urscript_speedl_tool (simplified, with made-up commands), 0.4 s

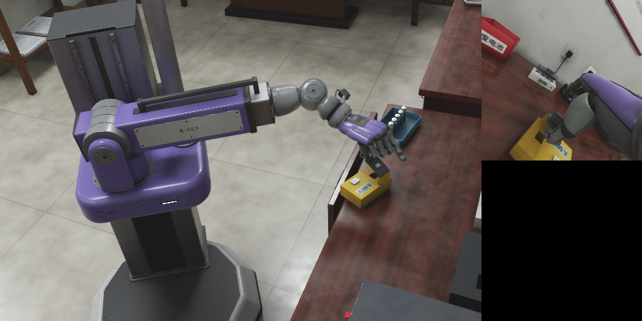R 241 889 976, 35 90 -26, 71 -44 -55, 50, tips 15 0 122, 15 94 121, 6 36 87, -9 32 78, -18 32 70. Camera 990, -8 66 75, 99 12 0

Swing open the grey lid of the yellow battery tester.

speedl(in_tool([-0.013, 0.080, -0.039, 0.00, 0.00, 0.00]), a=5)
rq_move(118)
set_thumb([0.000, 0.001, -0.003])
set_index([0.000, 0.000, 0.000])
set_middle([0.000, 0.000, 0.000])
set_ring([0.000, 0.000, 0.000])
set_little([0.000, 0.000, 0.000])
